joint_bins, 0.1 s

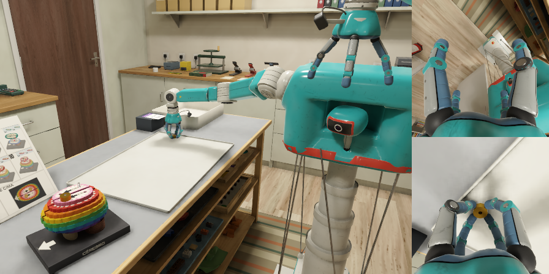R joints -47 55 58 49 -110 84 97, -128 -809 17, -1 0 -100, 100 6 -1, 25, tips 0 -19 123, 19 0 122, 0 19 122, -19 0 122. L joints 123 19 -62 55 -69 114 -20, 418 -18 457, 0 0 -100, 0 -100 0, 126, tips 0 73 123, 73 0 123, 0 -73 123, -73 0 123. Torso joints 414. Base. Camera 1101 -3 550, -84 -42 -35, -45 89 1

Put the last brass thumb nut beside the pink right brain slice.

128 128 128 128 128 128 128 7 128 138 119 116 128 114 128 116 114 140 128 114 128 128 128 128 128 128 128 255 128 128 128 128 128 128 128 128 128 128 128 128 128 128 128 128
